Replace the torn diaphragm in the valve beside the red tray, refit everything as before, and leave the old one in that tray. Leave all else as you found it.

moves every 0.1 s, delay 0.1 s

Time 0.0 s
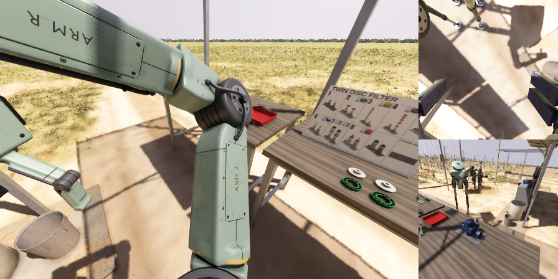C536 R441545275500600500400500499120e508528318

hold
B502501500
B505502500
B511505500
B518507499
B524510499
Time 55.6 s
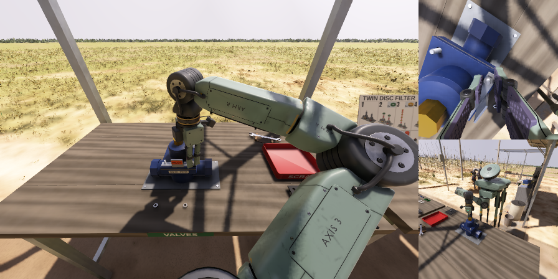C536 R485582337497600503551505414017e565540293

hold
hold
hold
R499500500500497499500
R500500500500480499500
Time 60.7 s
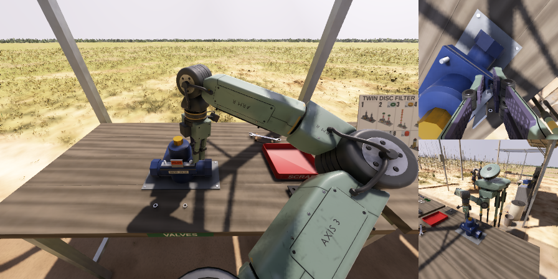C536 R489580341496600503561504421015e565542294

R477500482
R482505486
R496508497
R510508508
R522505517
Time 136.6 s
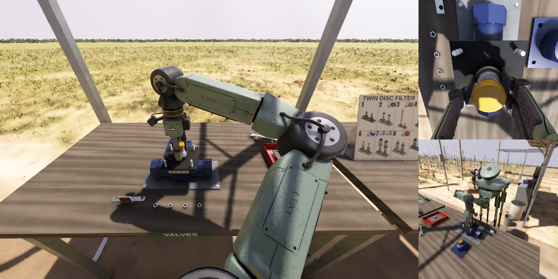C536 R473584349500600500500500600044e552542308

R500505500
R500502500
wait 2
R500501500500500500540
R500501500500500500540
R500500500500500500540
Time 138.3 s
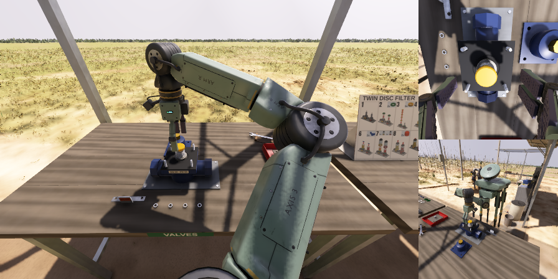C536 R472568353500600500499500600097e544536310

R484509553
R482518559
R483524557
R484530553
R486534547
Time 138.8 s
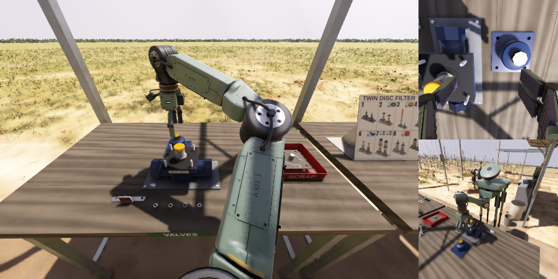C536 R465573376500600498500502600097e529541320

R490532534
R495526519
R498516509
R499507503
hold
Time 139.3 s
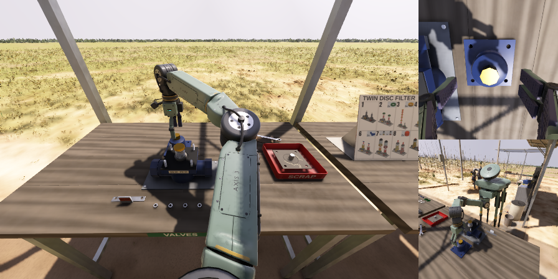C536 R461587391500600499499501600097e520549327

hold
R500508500
R500517500
R500526500
R500530501
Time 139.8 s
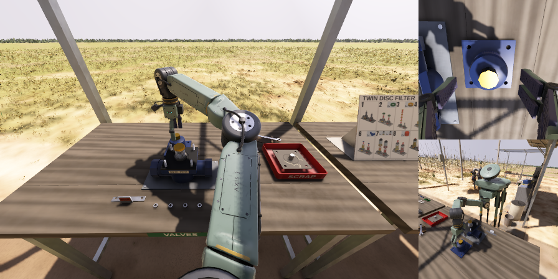C536 R461590391500600500499500600097e521550327

R500532500
R500532500
R500527500
R500520500
R500511500
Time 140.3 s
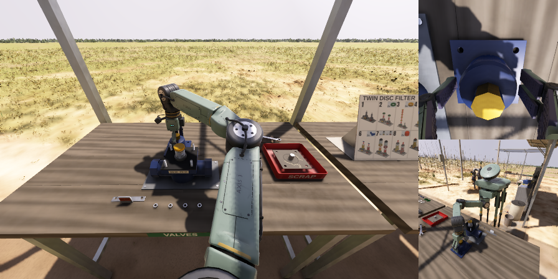C536 R461607391500600500500500600097e525558329

hold
R500500500
hold
R500500500500500500463
R500500500
hold
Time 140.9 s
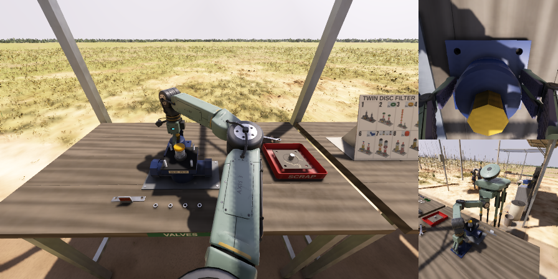C536 R461609391500600500499500600092e525558329

hold
hold
hold
R500499500
R500490500
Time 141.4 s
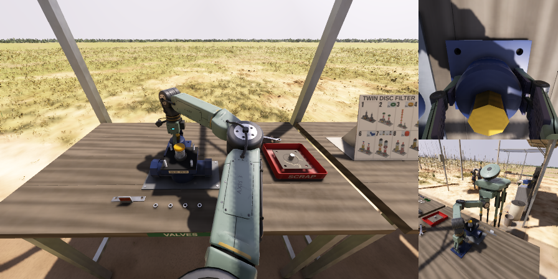C536 R461609391500600500499500600077e525558329

R500479500
R500464498
R501450495
R502445491
R503446487
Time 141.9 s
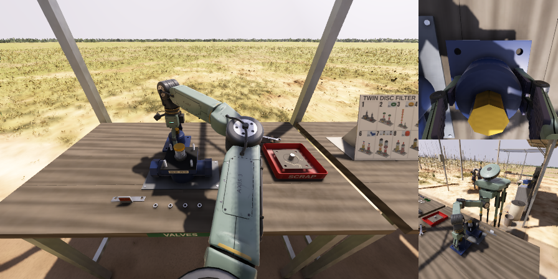C536 R461595390500600500499500600077e523550327

R505449482
R507453478
R509456472
R510460467
R511466462500500500500
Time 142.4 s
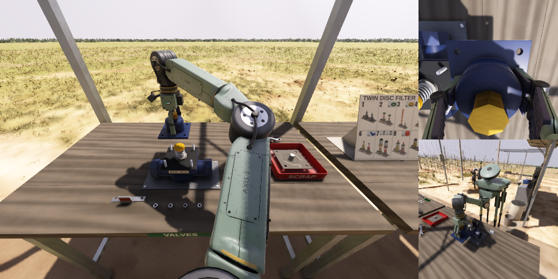C536 R464572379500600500499500600077e528539320

R513472459
R514479456
R514486454
R513497455
R512507461e528500481
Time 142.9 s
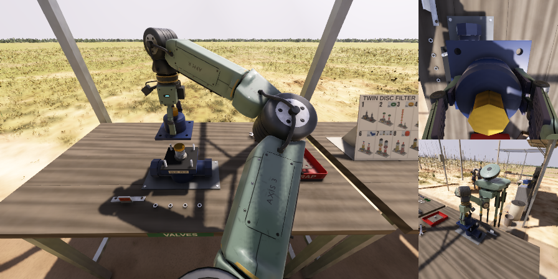C536 R471562358500600501499499600077e542534310

R508517474e522505488
R504523487e515509495
R501521497e508509501
R501515500e505507501
R501505500e503503500
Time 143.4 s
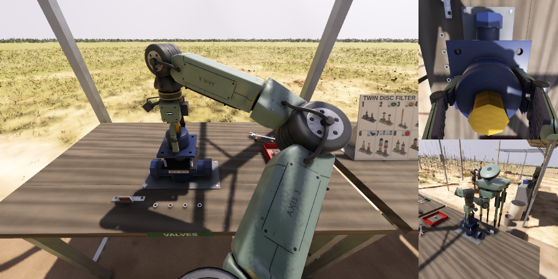C536 R473573349500600500499500600077e549537307

R500500499e501501500
Re500499500
hold
hold
R501500499
R501504499
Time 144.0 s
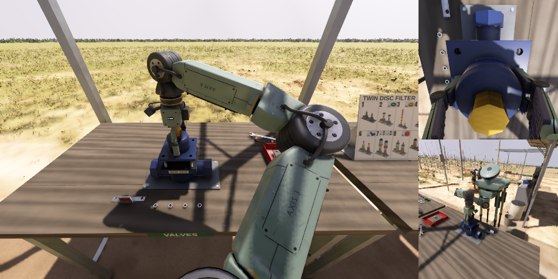C536 R473574349500600500499500600077e550538307

R501507499
R500506499
hold
hold
hold
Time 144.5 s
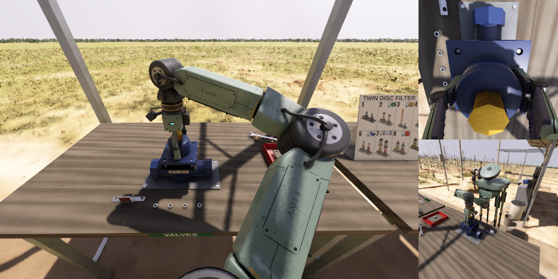C536 R474579349500600500500500600077e551540307

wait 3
R500496499
hold
hold
R500501499
R500507499
R500511499
R500509500
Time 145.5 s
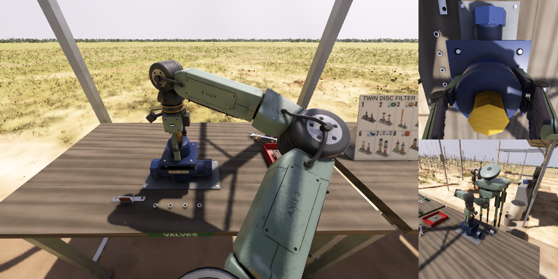C536 R474581348500600500500500600077e552541308

R501504500
hold
hold
R500500499500500500510
hold
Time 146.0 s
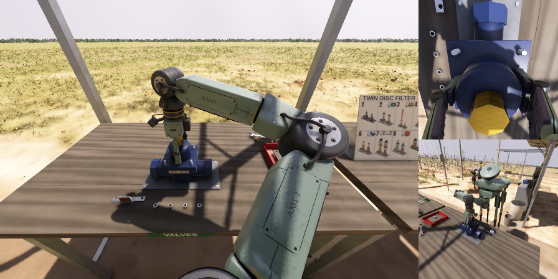C536 R474584349500600500500500600077e552542308

hold
hold
R500496500
R500486500
R500478500
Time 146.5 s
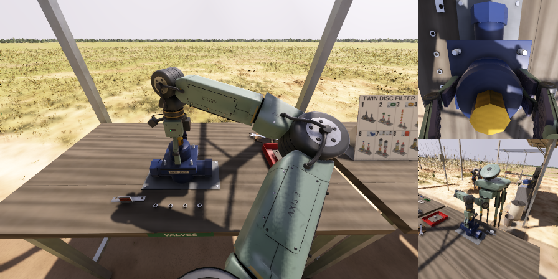C536 R474583348500600500500500600087e552541308

R500474500
R500473500
R500472500
R499472500
R499472500
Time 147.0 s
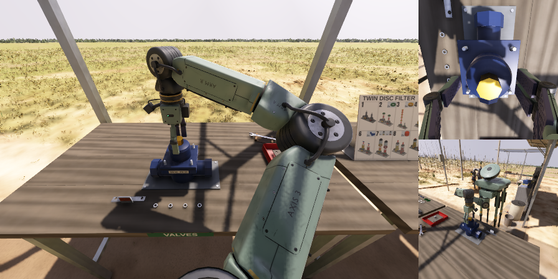C536 R474569348500600500500500600087e548535307

R492479498
R479491496
R464506491e478505518
R454521487e475512524
R449532482
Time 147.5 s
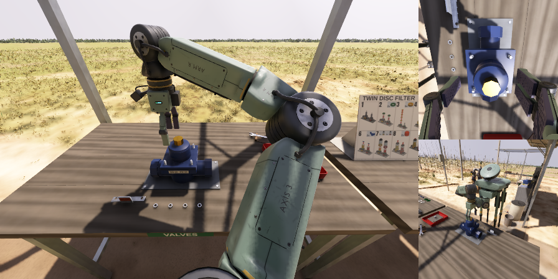C536 R463564346500600500499500600087e539535312

R450538477e474512521
R452541470e474521524
R458542466e476520521
R462542462
R468540460e478514514
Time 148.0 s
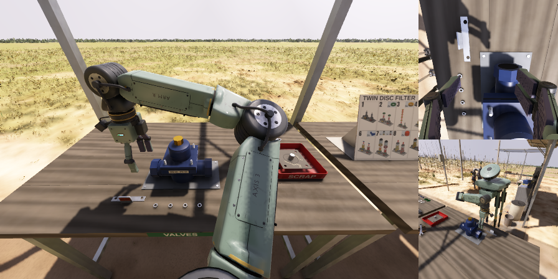C536 R439584332501600500500500600087e525542322

R475535464e479522516
R481528471e483519513
R489517482
R495507491
hold
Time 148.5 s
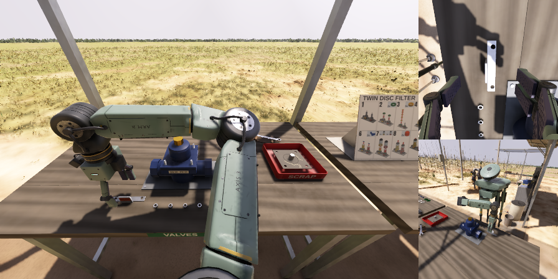C536 R429598318500600500500500600087e518548327

hold
hold
hold
R500508500500500500460
R500515501500499500460
R500519501500499500460
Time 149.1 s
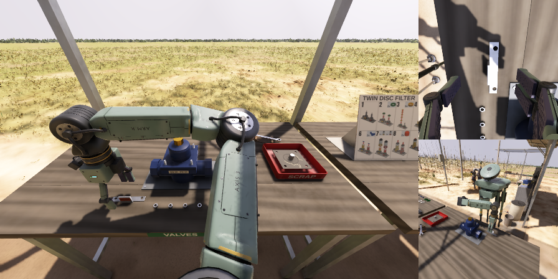C536 R429600317500600500500500600084e518549328

R500517500500500500460
R500511499500500500460
R500504500500500500460
R500500500
hold
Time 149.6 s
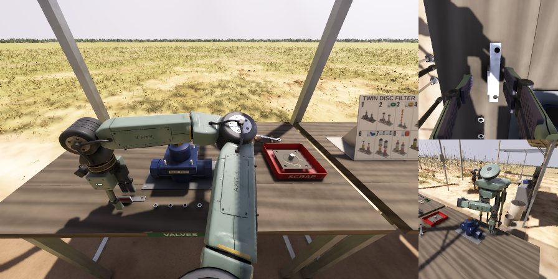C536 R429606317500600500499500600046e518551328

hold
hold
hold
R500500500500500500476
hold
hold
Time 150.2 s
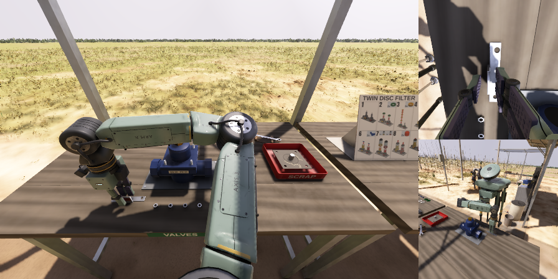C536 R429606317500600500499500600022e518551328

hold
hold
hold
hold
hold
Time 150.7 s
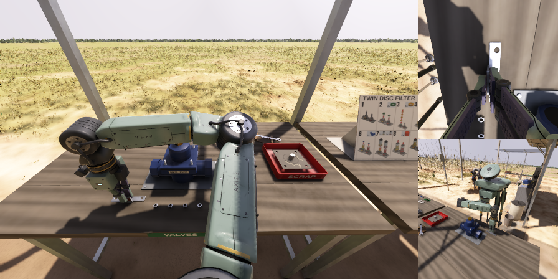C536 R429606317500600500499500600004e518551328

R500498500
R500488500
R503475501
R511460505
R522450508
R536447513
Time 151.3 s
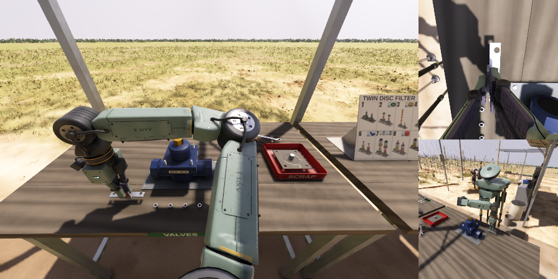C536 R431597318500600500499500600004e520548327

R546451517
R555458520
R558466521
R559475522
R557484521e541500475
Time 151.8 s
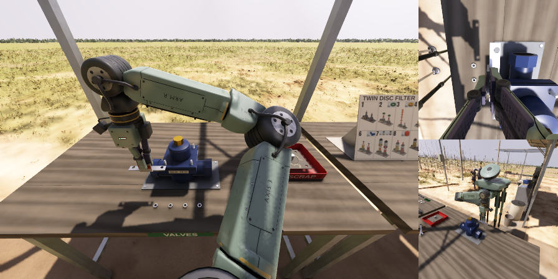C536 R457572328499600500499500600004e543544316

R545498517e534500477
R531508511
R515510506
hold
R500501500
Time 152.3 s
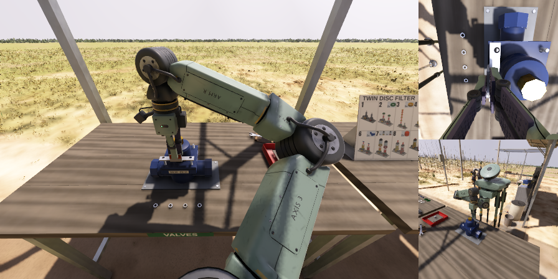C536 R474572334500600500499500600004e553546309

hold
hold
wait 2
R500500501
hold
hold
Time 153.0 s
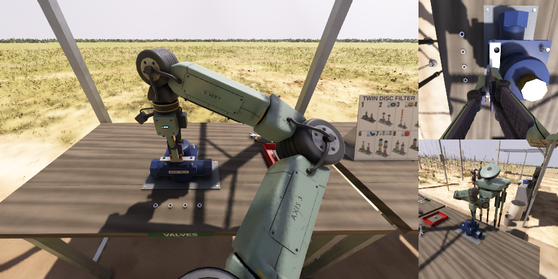C536 R474573334500600500499500600004e553546309

hold
R500503500
R499507500
R500509500
R500507499
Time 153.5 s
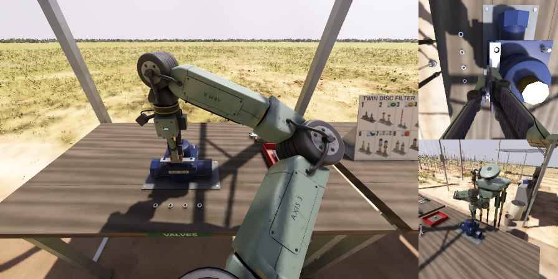C536 R474575334500600500499500600004e554547310

R500504499
hold
hold
hold
R500505500
R500510500
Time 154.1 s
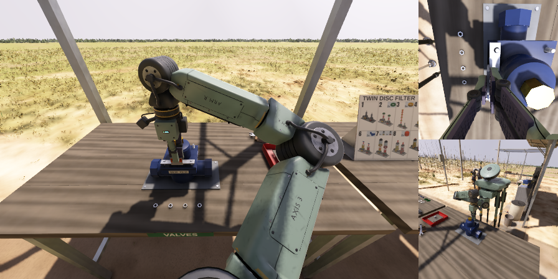C536 R474576334500600500499500600004e554548310

R500509500
hold
hold
R500501500500500500510
R500501500500500500505
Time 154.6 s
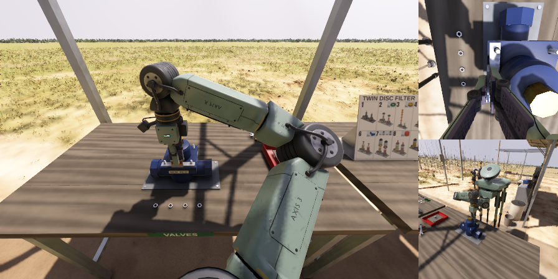C536 R474579334500600500499500600005e555549310

hold
hold
R500498500
R500490500
R500482498500498500500
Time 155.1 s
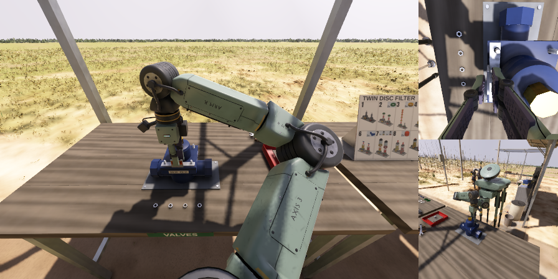C536 R474579334500600500499500600011e555549310

R500483488500489500500e501485491
R498492477500478500500e503489491
R492507466500467500500e502504500
R485522461500458500500e499507505
R475536467500453500500e489514516
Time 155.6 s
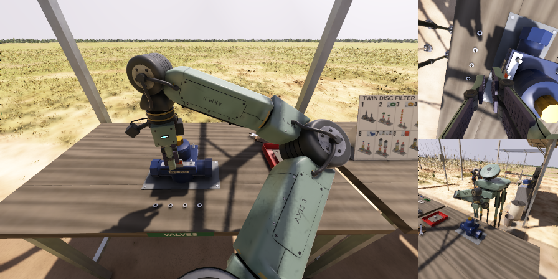C536 R471575323500600501464500593011e555545308

R467544475499450500500e478521527
R465550486499450500500e475521527
R470551493499451500500e476524525
R481544496500460500500e485526519
R490533498500471501500e494519510
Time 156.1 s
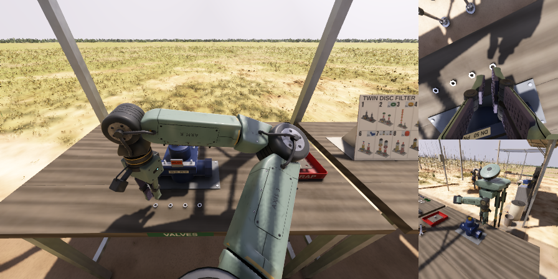C536 R457599314501600500406501534011e545554319

R496519500500484501500e500507502
hold
hold
hold
hold
R500500500500500500513
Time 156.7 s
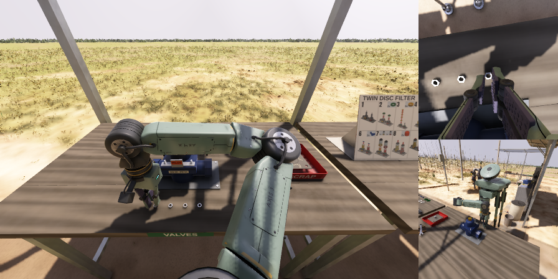C536 R455605314500600500401500515011e544559321

hold
hold
hold
R500500500500502500500
R500501500500511500500
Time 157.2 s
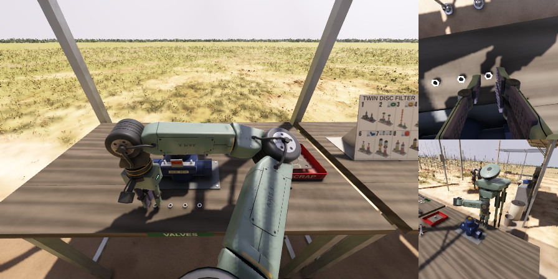C536 R455605314500600500401500516024e544559321

R500502500500521500500
R500504500500529500500
R500507500500530500500
R500511500500521500500
R500514500
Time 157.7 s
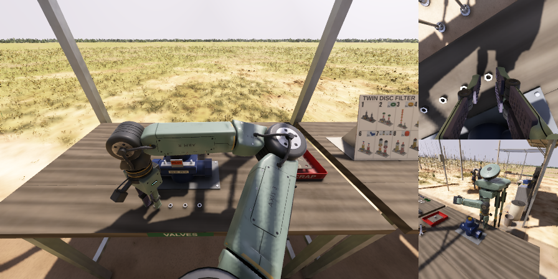C536 R455608314500600500415500553024e544555319

R500509500
hold
hold
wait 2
R500500500500500500483
hold
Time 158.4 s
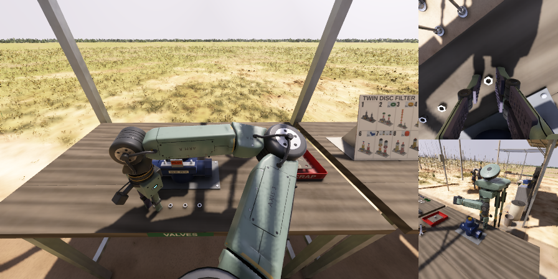C536 R455611314500600500417500555022e545555319

hold
hold
hold
hold
R500495500500498500500
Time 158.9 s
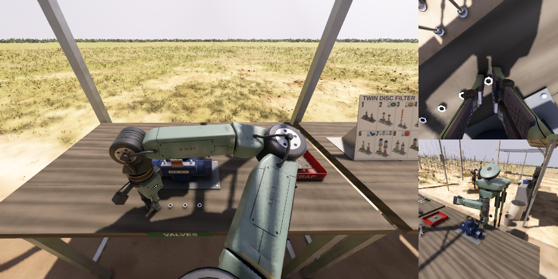C536 R455611314500600500417500555012e545555319

R500486500500494500500
R499474502500484500500
R497464505500470500500
R495457511500457500500e488495505
R492454517500450500500e485488504
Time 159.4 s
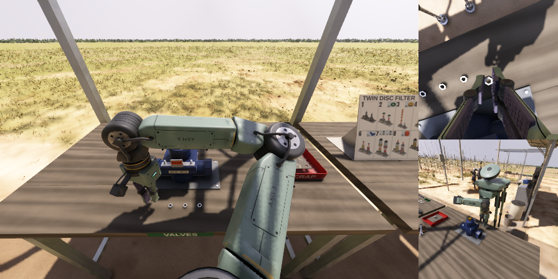C536 R454597316500600500402500520012e542554320

R492454525500446499500e482490506
R494458531501446499500e483489504
R503466534500448500500e494486497
R516473535500450500500e507485490
R525485530501454500500e516494489
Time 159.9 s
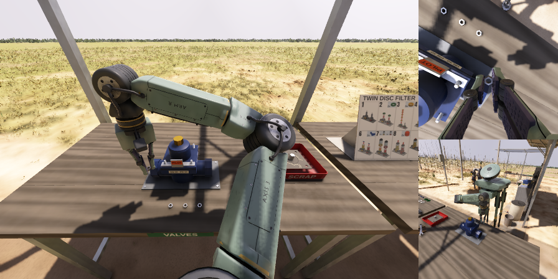C536 R455577331500600499425499434012e538548320

R526498521501462500500e516508495
R519504513501473500500
R510504506500487499500
R502501501500496499500
hold
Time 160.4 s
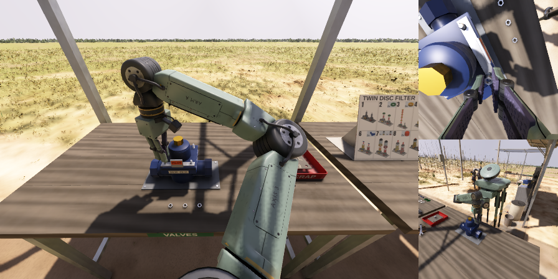C536 R462577337500600500456500410012e543551319

R500500500
R501503500
R500507500501500500500
R500510500502500499500
R500511500
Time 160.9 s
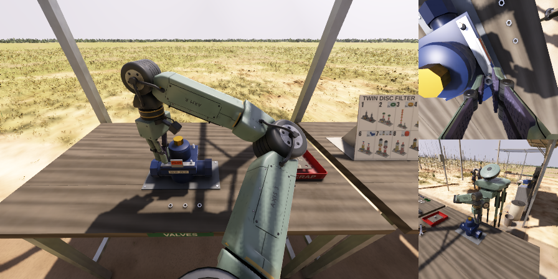C536 R462579337501600501457501410012e543552319

R500509500501514499500
R500505500501537500500
R500501499502555500500
R500501499503563500500e504468481
R500501499503564501500
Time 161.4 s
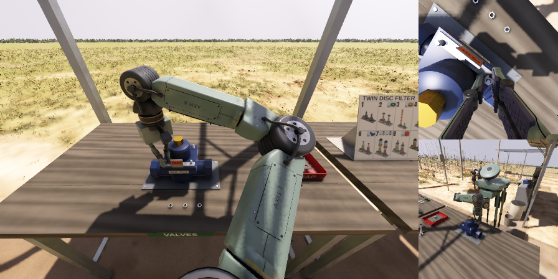C536 R462581337503600503411504455012e545544314

R500501499502565501500e502481488
R500501499501551502500
R500501500501526501500e500498499
hold
hold
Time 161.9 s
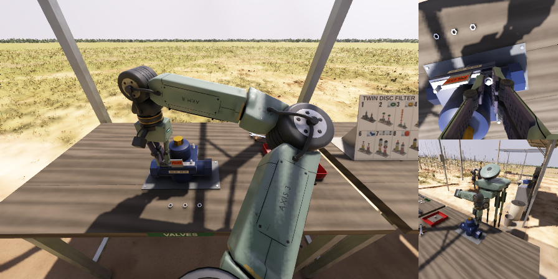C536 R462581337503600504403502522012e545539311

hold
R500500500500500500510
R500500500500500500503
R500496500
R500492500500496500500
R500493500499478499500
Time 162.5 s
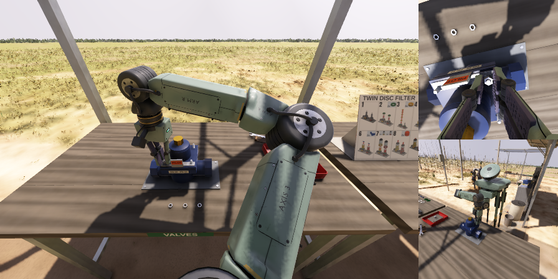C536 R462580337503600504403502523015e545539311

R500497500498458498500
R499500500498448498500
R499500500498445498500e496518512
R500500500499445498500e499507504
R502500499499449498500
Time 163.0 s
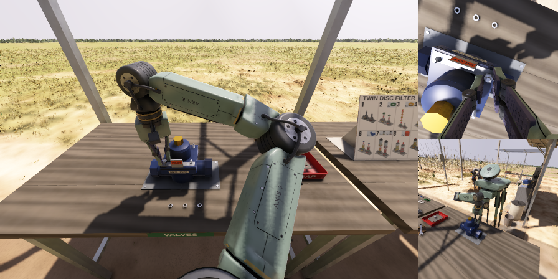C536 R462579337503600503415504448015e544547316

R509501496499468499500
R513502494
R506505498500498500500
R492508506e495499503
R479506515
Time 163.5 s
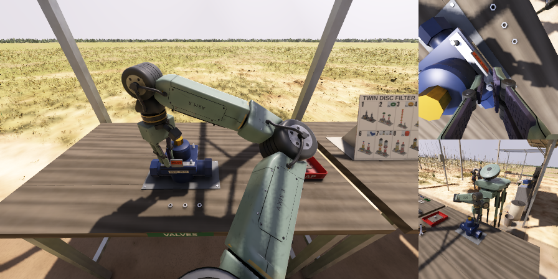C536 R465580336503600503441504420014e545550317

R474504520
R482500515
R494496506
R510494494
R521495484
